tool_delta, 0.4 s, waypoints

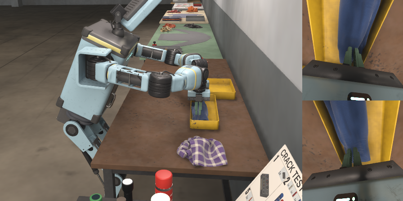R 235 661 1496, 0 100 0, 99 0 -13, 7. L 257 661 1652, 1 100 0, -99 1 12, 8. Base. Camera 701, -1 37 93, 100 1 0

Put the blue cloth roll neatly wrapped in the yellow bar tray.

R500500503500500500502 L500500503500499500501
